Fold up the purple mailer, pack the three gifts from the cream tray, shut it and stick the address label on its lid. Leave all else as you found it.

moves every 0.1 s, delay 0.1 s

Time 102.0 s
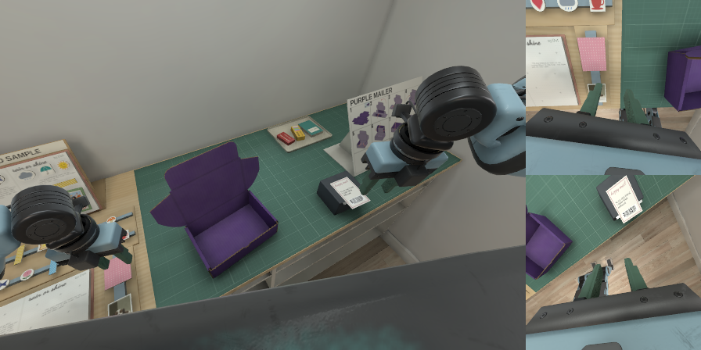C548 R560590321500599515600499509040e631548285 L414629294501600500597499523040e360564239

B498496508
R501500500 B497493514
B496489519
B495486524
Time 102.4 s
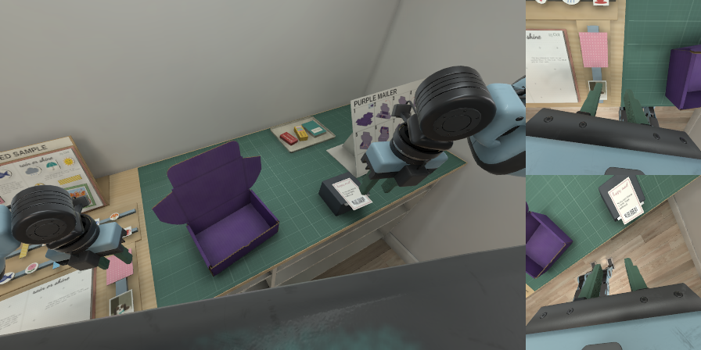C548 R560590321500599514600499509040e631548285 L414629294501600500597499523040e360564239

B494483530
B493480535
B492478540
B491475545
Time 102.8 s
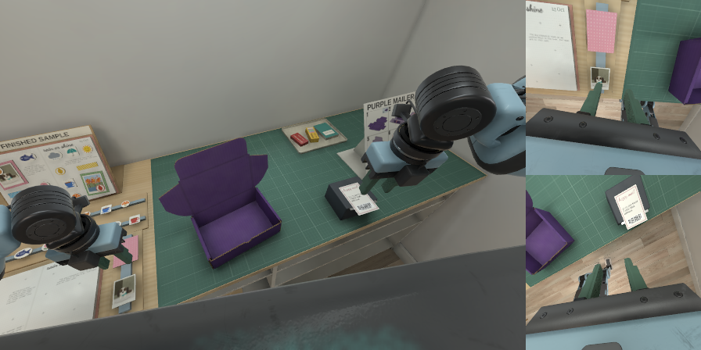C548 R560590321500599514600499509040e631548283 L414629294501600500597499523040e359564242

B490473549
B489470553
B489468556
B489467559
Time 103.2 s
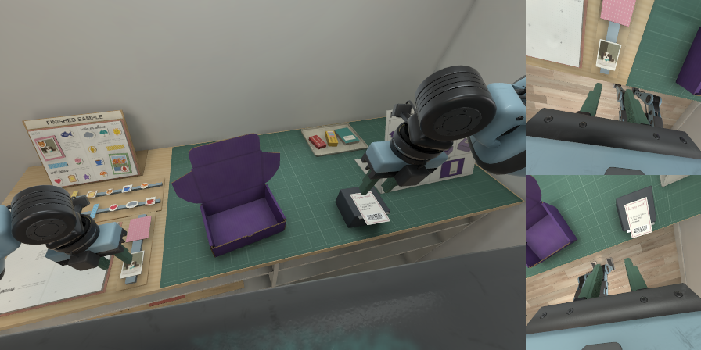C548 R560590321500599514600499509040e631548283 L414629294501600500597499523040e358564243

B488465562
B488463565
B488462567
B487462569
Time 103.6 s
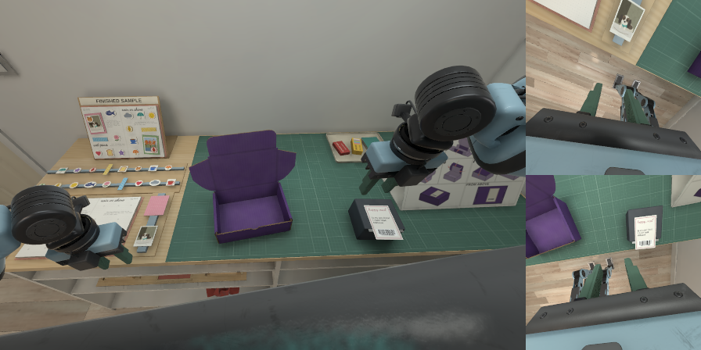C548 R560590321500599514600499509040e631548285 L414629294501600500597499523040e360564240

B487461570
B487461570
B487460570
B487460570
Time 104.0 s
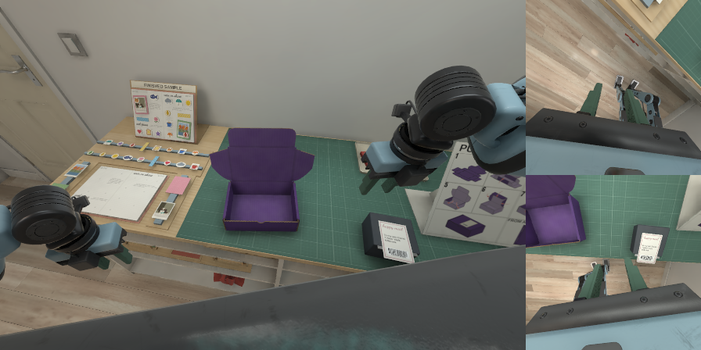C548 R560590321500599514600499509040e631548285 L414629294501600500597499523040e360564239

B487461570
B487462569
B487463567
B487464564
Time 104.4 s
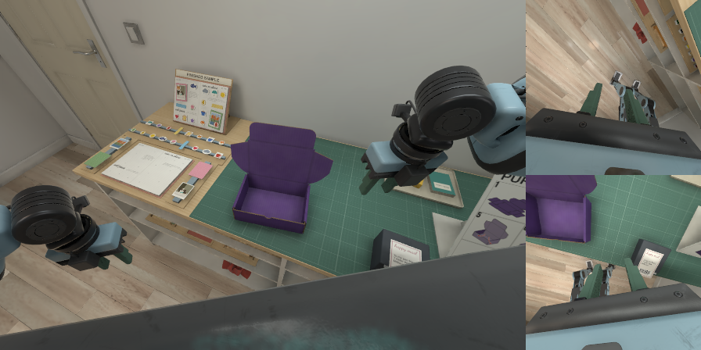C548 R560590321500599514600499509040e630548282 L414629294501600500597499523040e358564244

B488465562
B489466560
B489468556
B490471552
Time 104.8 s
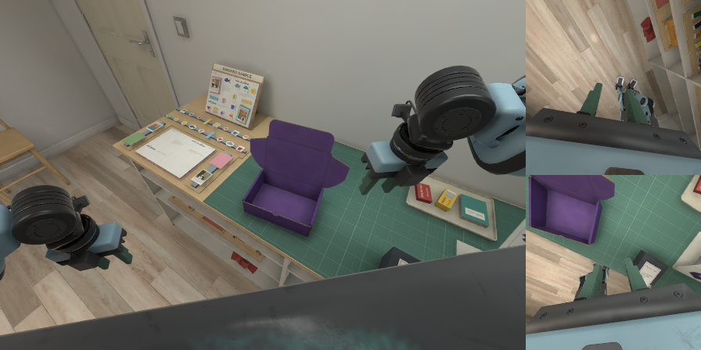C548 R560590321500599514600499509040e631548285 L414629294501600500597499523040e359564239

B490473549
B491475545
B492478540
B493481534
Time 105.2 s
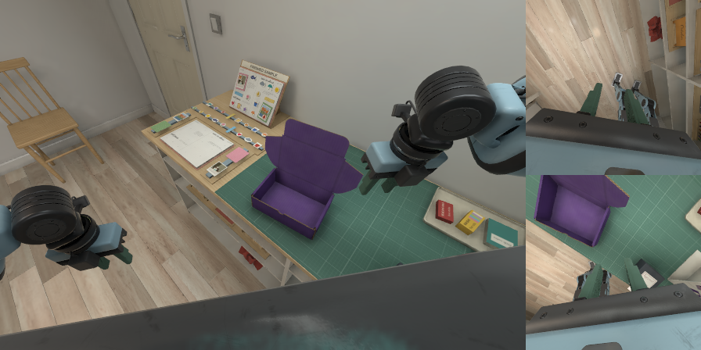C548 R560590321500599514600499509040e631548284 L414629294501600500597499523040e358564242

B494483529
R499500500 B495486525
B496490520
B497493514
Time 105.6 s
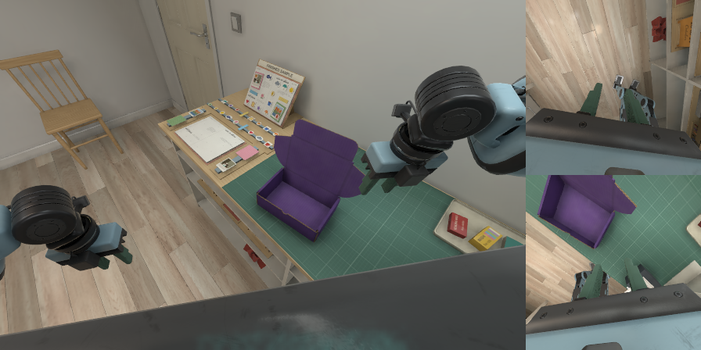C548 R560590321500599514600499509040e631548284 L414628294501600500597499523040e359564241

B498496507
hold
hold
hold
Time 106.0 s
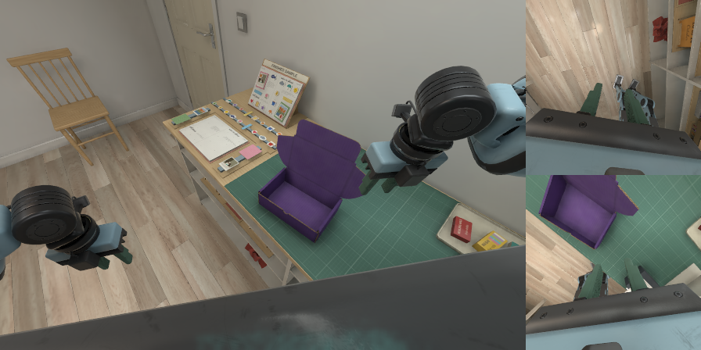C548 R560590321500599514600499509040e631548285 L414629294501600500597499523040e359564239

hold
hold
R518508494499504500513
R537517489498508501500
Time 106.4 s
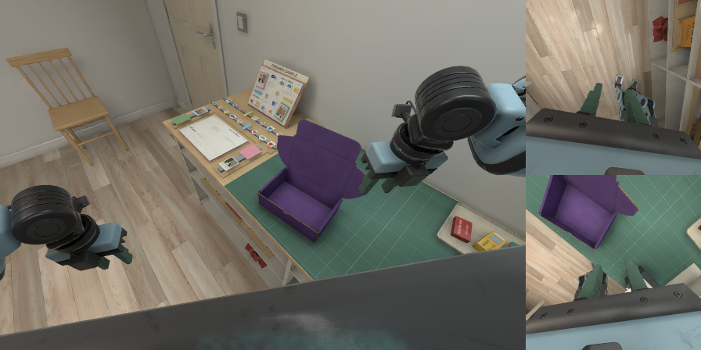C548 R561591320500599514600499508040e631548285 L414629294501600500597499523040e360564239

R551523491498511502500
R559526498498513501500
R562527505498514501500
R562527510498514501500
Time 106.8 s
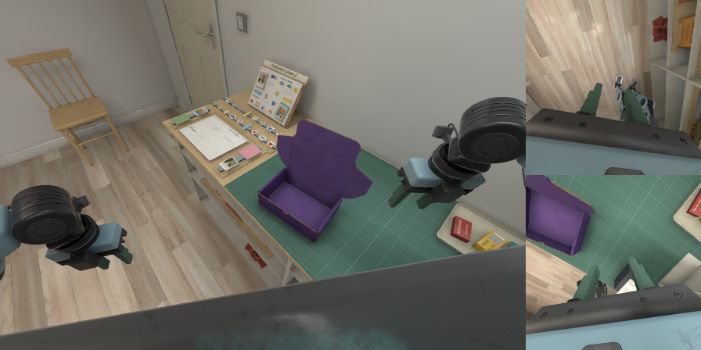C548 R585601318501599511600500491053e641548265 L414629294501600500597499523040e359564240

R563527511497513501500
R563527511497513501500
R563527511498514501500
R563527511498514501500
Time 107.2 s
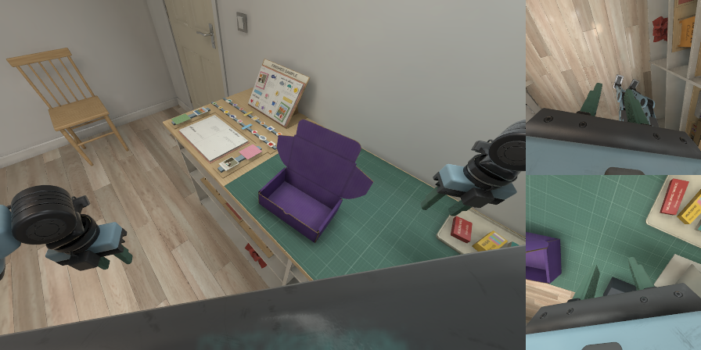C548 R613613322501600506595501470053e645546251 L414629294501600500597499523040e360564239

R563527512498513500500
R563528512498513500500
R562528512498514501500
R560529512498513501500
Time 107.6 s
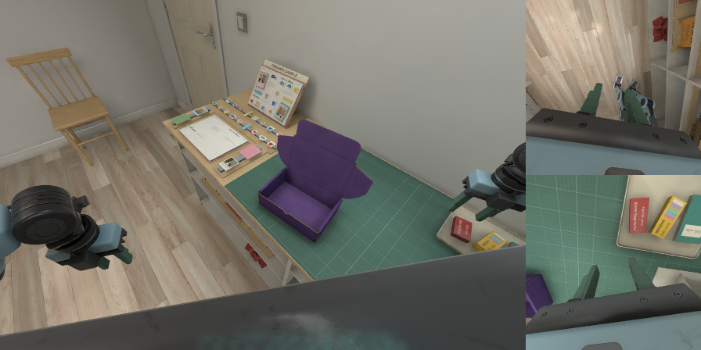C548 R642626327501600503587501451053e645546251 L414629294501600500597499523040e360564239

R549534510498511500500
R535538508499508500500
R518537505500504500500
R504531503e494510516
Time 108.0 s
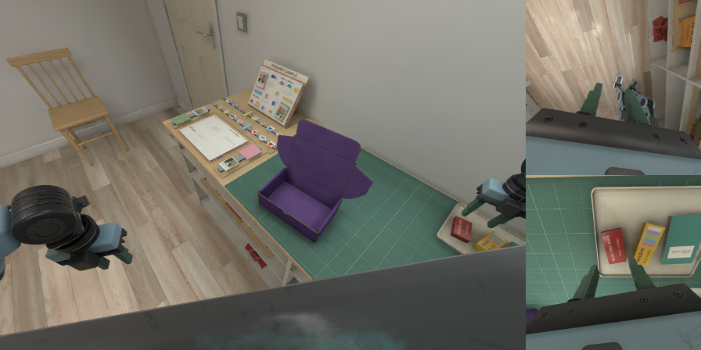C548 R661641329500600500579500439053e642552261 L414629294501600500597499523040e360564239

R498518502
R498505502
hold
hold
